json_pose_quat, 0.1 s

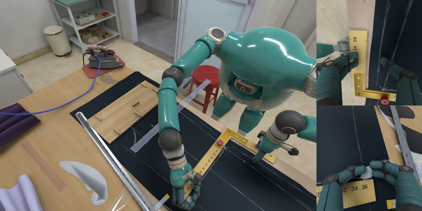R 715 97 13, 25 66 -70, 96 -9 25, 8, tips 0 -14 130, 12 9 129, -12 13 131. L 390 192 19, -8 0 -100, 100 1 -8, 50, tips 0 34 145, 12 -33 147, -12 -33 146. Base. Camera 895 105 672, -49 -44 -75, -67 75 0
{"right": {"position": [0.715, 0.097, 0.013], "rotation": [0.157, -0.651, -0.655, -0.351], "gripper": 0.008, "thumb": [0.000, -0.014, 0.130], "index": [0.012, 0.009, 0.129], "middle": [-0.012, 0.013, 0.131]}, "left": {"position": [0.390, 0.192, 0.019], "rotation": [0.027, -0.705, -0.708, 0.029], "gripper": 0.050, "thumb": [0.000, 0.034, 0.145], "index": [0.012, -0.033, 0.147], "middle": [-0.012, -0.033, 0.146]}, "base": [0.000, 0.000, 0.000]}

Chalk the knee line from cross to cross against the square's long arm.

{"right": {"position": [0.701, 0.098, 0.013], "rotation": [0.153, -0.647, -0.655, -0.359], "gripper": 0.000, "thumb": [0.000, -0.010, 0.128], "middle": [-0.012, 0.007, 0.128]}, "left": {"position": [0.390, 0.192, 0.018], "thumb": [0.000, 0.035, 0.145], "middle": [-0.012, -0.033, 0.147]}}
